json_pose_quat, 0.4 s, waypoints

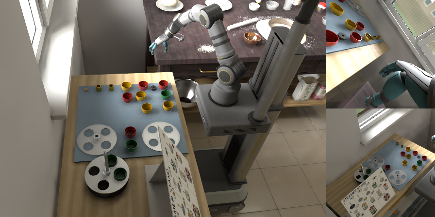R 330 -381 108, 1 -9 -100, 99 14 0, 64, tips 13 1 105, 17 77 106, 3 78 105. Base. Camera 581 994 1095, -15 -68 -72, -99 14 8
{"arm": {"position": [0.330, -0.381, 0.108], "rotation": [0.032, 0.654, 0.755, -0.031], "gripper": 0.064, "thumb": [0.013, 0.001, 0.105], "index": [0.017, 0.077, 0.106], "middle": [0.003, 0.078, 0.105]}, "base": [0.000, 0.000, 0.000]}

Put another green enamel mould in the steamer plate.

{"arm": {"position": [0.330, -0.380, 0.108], "gripper": 0.065}, "base": [0.000, 0.052, 0.002]}
